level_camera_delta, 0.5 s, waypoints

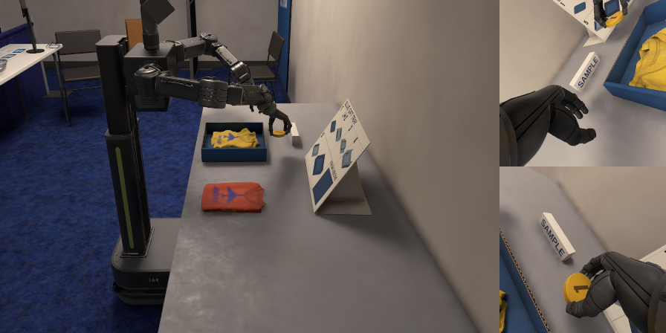R 124 707 1670, 1 100 0, 92 -1 40, 48, tips 12 9 105, 17 69 105, 3 70 105, -11 64 102, -23 66 91. L 36 721 1963, 1 100 0, -90 1 43, 26, tips 12 -20 105, 18 -59 105, 3 -58 105, -11 -59 102, -24 -60 92. Base. Camera 808, 0 46 89, 100 -1 0

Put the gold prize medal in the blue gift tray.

R387517469500500501486t501519497i500488498m500493499r500499500l500500500 L500500500500500500501t500500500i500500500m500500500r501499500l500500500 B500500500
